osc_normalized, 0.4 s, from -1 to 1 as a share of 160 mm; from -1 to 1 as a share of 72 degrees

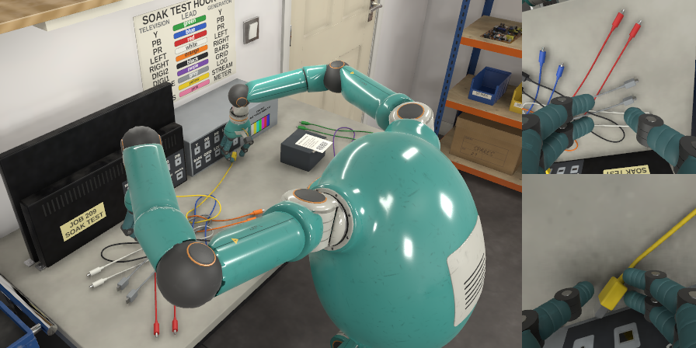R 610 -175 874, 15 -6 -99, 35 94 0, 26, tips 0 -22 145, 12 20 147, -12 21 147. L 343 394 1069, 12 -4 -99, 25 97 -1, 26, tips 0 22 146, 12 -21 147, -12 -21 147. Base. Camera -340 873 1785, 51 -64 -57, -78 -63 1

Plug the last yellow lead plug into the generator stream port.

[-0.123, -0.003, -0.011, 0.000, 0.000, 0.000, 0.59, 0.000, 0.000, 0.000, 0.000, 0.000, 0.000, 0.000, 0.000, 0.000, 0.000, 0.000, 0.000, 0.000, 0.000, 0.000, 0.58, 0.000, 0.000, 0.000, 0.000, 0.000, 0.000, 0.000, 0.000, 0.000, 0.000, 0.000, 0.000]
